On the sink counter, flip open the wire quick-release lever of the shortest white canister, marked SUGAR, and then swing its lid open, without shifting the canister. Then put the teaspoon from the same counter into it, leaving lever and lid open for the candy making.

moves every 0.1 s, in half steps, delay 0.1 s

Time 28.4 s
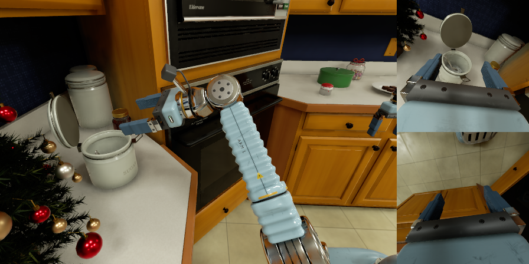C531 R687608427500600500400500500094e707584358 L460557365406529516511483598094e546595305

hold
hold
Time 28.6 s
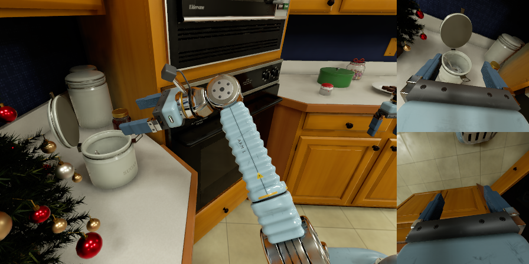C531 R687608427500600500400500500094e707584358 L460557365406529516511483598094e546595305

hold
hold
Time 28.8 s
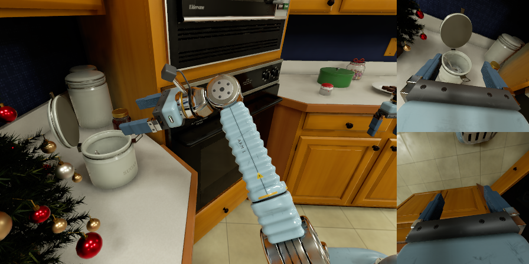C531 R687608427500600500400500500094e707584358 L460557365406529516511483598094e546595305

done
